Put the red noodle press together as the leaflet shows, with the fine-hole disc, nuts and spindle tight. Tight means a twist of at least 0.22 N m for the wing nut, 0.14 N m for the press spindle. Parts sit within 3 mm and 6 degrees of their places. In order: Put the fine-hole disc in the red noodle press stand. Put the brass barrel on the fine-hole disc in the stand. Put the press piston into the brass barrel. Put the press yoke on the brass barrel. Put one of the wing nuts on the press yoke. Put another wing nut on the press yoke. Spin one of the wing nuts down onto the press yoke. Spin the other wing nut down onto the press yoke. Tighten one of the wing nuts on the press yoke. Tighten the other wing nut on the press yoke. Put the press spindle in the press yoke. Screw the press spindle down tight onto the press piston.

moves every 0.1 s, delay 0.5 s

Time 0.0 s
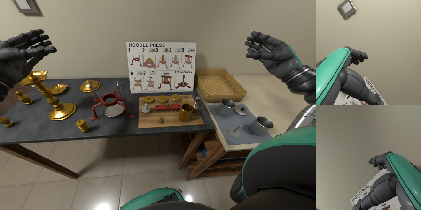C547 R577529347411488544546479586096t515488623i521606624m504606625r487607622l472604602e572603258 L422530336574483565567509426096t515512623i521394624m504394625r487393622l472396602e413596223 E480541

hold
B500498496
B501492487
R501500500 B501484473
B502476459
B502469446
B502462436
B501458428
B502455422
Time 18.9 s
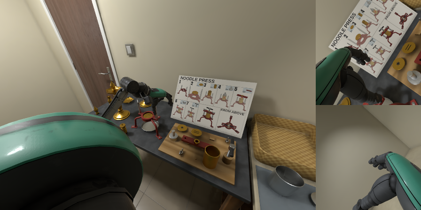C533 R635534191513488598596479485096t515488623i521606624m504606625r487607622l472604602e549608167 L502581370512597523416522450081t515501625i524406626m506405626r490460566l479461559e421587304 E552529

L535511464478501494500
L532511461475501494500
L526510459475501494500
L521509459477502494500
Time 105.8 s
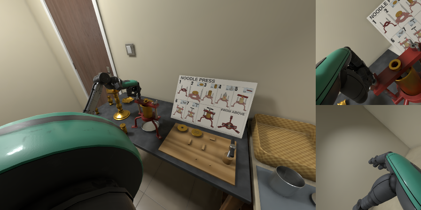C533 R635534191513488598596479485096t515488623i521606624m504606625r487607622l472604602e550608166 L466576397524595523432533434000t521456580i517453624m506457575r490460566l478461560e420585305 E552529

L500480517i501508498
L503481529
L504488525
L503495512i500499500
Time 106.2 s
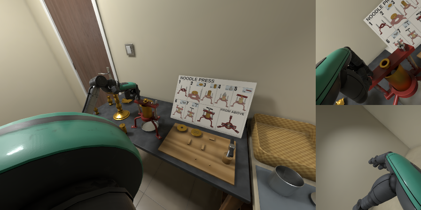C533 R635534191513488598597479485096t515488623i521606624m504606625r487607622l472604602e549608167 L464576391524594523432533434000t521456580i516445626m506457575r490460566l478461560e419588300 E552529

L501499502
hold
Li500498501
Lt500499502i499495501
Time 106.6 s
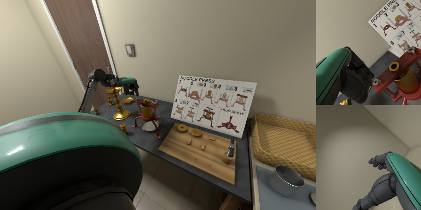C533 R635534191513488598596479485096t515488623i521606624m504606625r487607622l472604602e550608167 L464569398524595522432533434000t521456580i517454624m506457575r490460566l478461560e418580309 E552529

Lt499501517i498481505m499499511
Lt497518538i499464505m499489532
Lt495547540i502452501m499460546l501500500
Lt496551525i506459497m500441537
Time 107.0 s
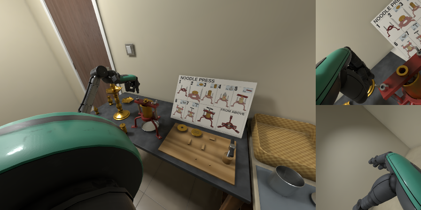C533 R635534191513488598596479485096t515488623i521606624m504606625r487607622l472604602e549608167 L464568399524595522432533434000t521456580i518454624m506457575r490460566l478461560e418580309 E552529

Lt498538506m501449517
Lt499517498i504488497m501476502
Li503495498m501491499
hold
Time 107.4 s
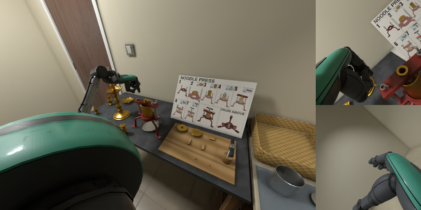C533 R635534191513488598596479485096t515488623i521606624m504606625r487607622l472604602e549608167 L464569399524595523432533434000t520458599i516437628m505456589r490460566l478461560e418580309 E552529

hold
Li500497499e512508504
Le523515508
Le531518511
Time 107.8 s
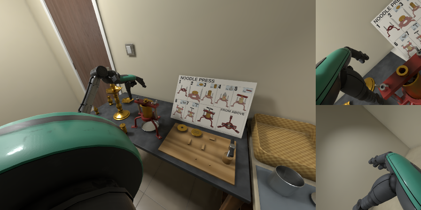C533 R635534191513488598596479485096t515488623i521606624m504606625r487607622l472604602e549608167 L464569399524594523432533434096t516510624i522397625m506397626r490460566l478461560e418580309 E552529

Le532516512
Le534513512
L500499500e535510512
Le536508512
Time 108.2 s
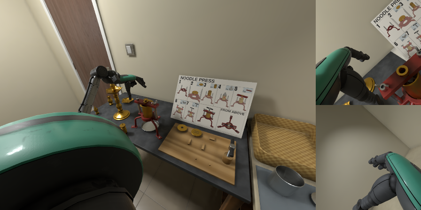C533 R635534191513488598596479485096t515488623i521606624m504606625r487607622l472604602e550608167 L464569399524595522432533434096t515512623i524398626m506394625r490460566l479461560e420581310 E552529

Le536506512
L500500500500500501500e536503512
L500499501e536500512
Le536497512
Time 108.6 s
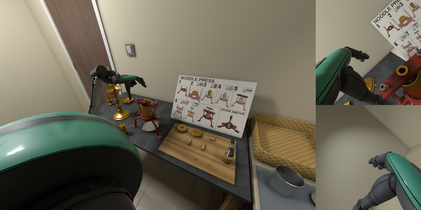C533 R635534191513488598597479485096t515488623i521606624m504606625r487607622l472604602e549608167 L464569399524594522432533434096t515512623i523396625m506394625r490460566l479461560e432588314 E552529

Le536495511
Le535493510
Le534491510
L500499500e534488510
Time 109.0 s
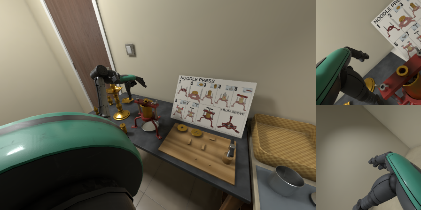C533 R635534191513488598596479485096t515488623i521606624m504606625r487607622l472604602e549608167 L464569399524595522432533434096t515512623i523396625m506394625r490460566l479461560e451590320 E552529

Le533486509
Le531484508
L500500500499498500500t500496501i500505500m500506500e526487505
L500500499498492500500t500490501i500510500m500511500e518494501
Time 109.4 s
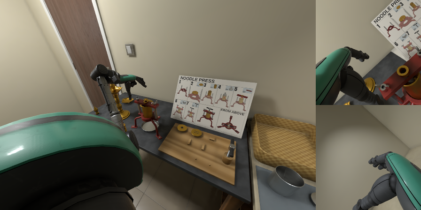C533 R635534191513488598596479485096t515488623i521606624m504606625r487607622l472604602e549608167 L464569399524595522432533434096t515512623i523396625m506394625r490460566l479461560e462589323 E552529

L500500499495487499500t500486501i500510500m500513500
L500500499494483498500t500487500i500506499m500512500
L500500499494480498500t500489500i500508499m500512500
L500501498493478498500t500488500i500511500m500512500
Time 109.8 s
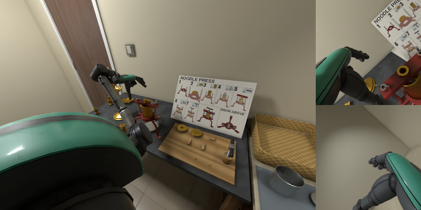C533 R635534191513488598596479485096t515488623i521606624m504606625r487607622l472604602e549608167 L464569399524594522432533434096t515512623i523396625m506394625r490460566l479461560e477582327 E552529

L500501498493477498500t500487500i500511500m500512500
L500501498492475498500t500489500i500512500m500512500
L500501498492474498500t500490500i500512500m500512500
L500501498492472498500t500491500i500512500m500512500
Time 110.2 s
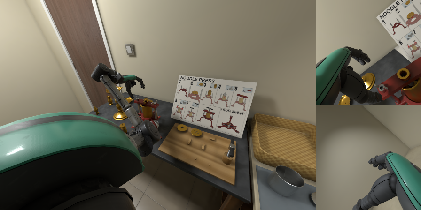C533 R635534191513488598596479485096t515488623i521606624m504606625r487607622l472604602e549608167 L464569399522595521444530423075t515498624i523408626m506408625r490460566l479461560e481582326 E552529

L500501498492471499500t500491500i500511500m500505500
L500500498492470499500t500497500i500506500m500505500
L500500498493470500500t500497500i500504500
L500500498493470500500m500501500
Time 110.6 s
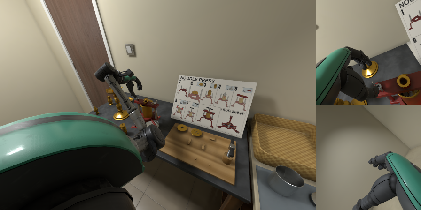C533 R635534191513488598596479485096t515488623i521606624m504606625r487607622l472604602e549608167 L464569398519597518472522407047t515483624i523421626m506423625r490460566l479461560e485585322 E552529

L501501498493470500500t500491498i500505499m500504499r500500498l500499498
L501500499493469500500t500499500i501500500m500501500r500501500l500499500
L500500499493469500500t500499500i500499500r500500501
L499500498494470501500r500500501e512488503
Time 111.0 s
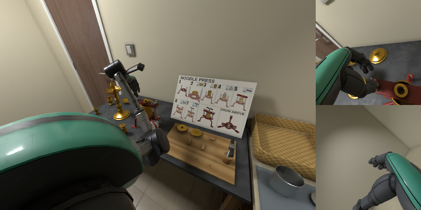C533 R635534191513488598596479485096t515488623i521606624m504606625r487607622l472604602e549608167 L464570397515598514512512401025t515474625i523435626m506433625r490460566l479461560e489586319 E552529

L499500498495471501500i500499500
L500500498495472502500
L500500498495473502500
L500500499496475501500
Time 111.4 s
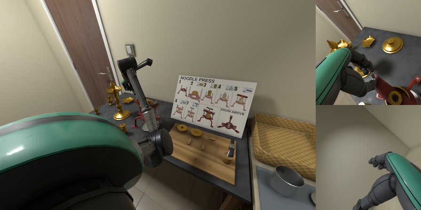C533 R635534191513488598596479485096t515488623i521606624m504606625r487607622l472604602e549608167 L464570396510599510552503415016t515469624i524438625m506437625r490460565l478461559e493585318 E552529

L500500499497476501500e506486507
L500500499497478502500e511483505
L500500498497480502500
L500499499497483502500
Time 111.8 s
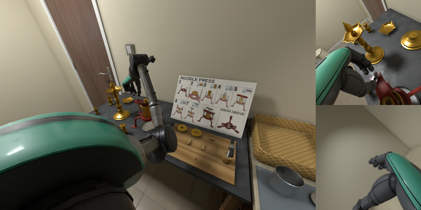C533 R635534191513488598596479485096t515488623i521606624m504606625r487607622l472604602e549608167 L463570395506600506582499443020t515470624i524436625m506436625r490460566l478460560e496581320 E552529

L500500499498487501500
hold
L500500500500498500500
hold
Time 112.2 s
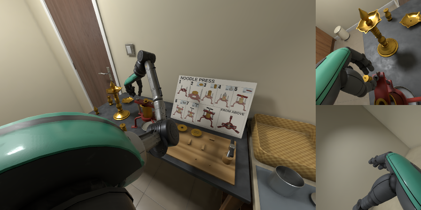C533 R635534191513488598596479485096t515488623i521606624m504606625r487607622l472604602e549608167 L463571395502600502596499474020t515470624i524436625m506436625r490460566l478460560e499575322 E552529

hold
L500506500
L500512500
L500515499
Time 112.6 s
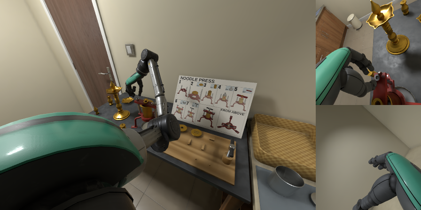C533 R635534191513488598596479485096t515488623i521606624m504606625r487607622l472604602e549608167 L463571394500600500600500492020t515470624i524436625m506436625r490460566l478460560e499572324 E552529

L499512499500503500500
L499508500500517500500
L499503501500533500500
L499500500500543500500
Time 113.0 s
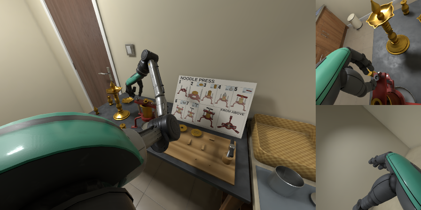C533 R635534191513488598596479485096t515488623i521606624m504606625r487607622l472604602e549608167 L463572394500600500600500492020t515470624i524436625m506436625r490460566l478460560e499572324 E552529

L498499500501545500500
L498499500501545500500
L498499501501545501500
L499500502500545501500
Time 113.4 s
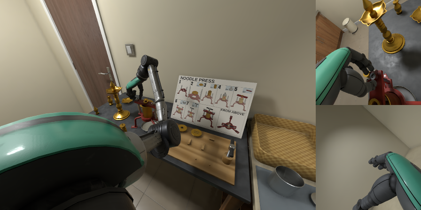C533 R635534191513488598596479485096t515488623i521606624m504606625r487607622l472604602e549608167 L463576394500600500597500477020t515470624i524436625m506436625r490460566l478460560e499576321 E552529

L500500502500546500500t498499500
L500499502500546500500t497499500i500502500
L500499502501546500500
L500500502501545500500t496498499
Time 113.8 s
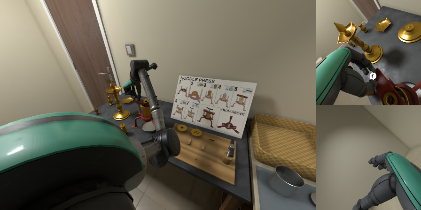C533 R635534191513488598596479485096t515488623i521606624m504606625r487607622l472604602e549608167 L462576395500600500566500425021t517471624i524435626m506436625r490460566l478460560e498583317 E552529

L500500501500544500500i501502499
L500500501500537500500t495497499
L499499501500529499500t494496499i501503499e505477515
L499499501500525499500e529456515
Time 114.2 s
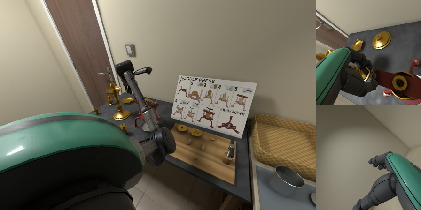C533 R635534191513488598596479485096t515488623i521606624m504606625r487607622l472604602e549608167 L462576395500600499509499400022t517472625i523435626m506436625r490460566l478460560e495584318 E552529

L500499501500526500500t492496499e538437517
L501500501500533501500t491496499i500504499e528423518
L501500501500536501500e513425516
L501499501501526500500t490496499i500505499e501452510
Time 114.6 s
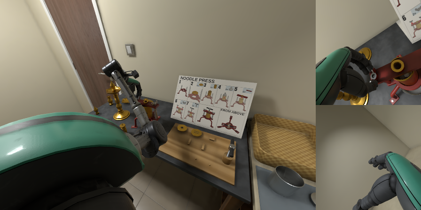C533 R635534191513488598596479485096t515488623i521606624m504606625r487607622l472604602e549608167 L462576396499600500455499411022t518472625i524435626m506436625r490460566l478460560e487581325 E552529

Lt490495498
hold
L500499500500501501500t489495498i501506498
hold
